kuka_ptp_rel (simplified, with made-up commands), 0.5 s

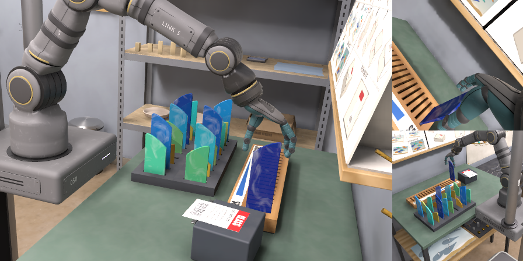R joints 4 24 5 92 7 27 -13, 595 28 178, 1 0 -100, 99 14 1, 75, tips 12 -4 105, 18 83 105, 3 84 106. Torso joints 582. Base. Camera 652 -805 498, -23 91 -34, 96 27 8

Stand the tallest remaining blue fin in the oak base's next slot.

PTP_REL {A1 -18.57, A2 -8.68, A3 -6.30, A4 9.83, A5 -14.71, A6 -0.64, A7 23.90}
GRIP(74.2)
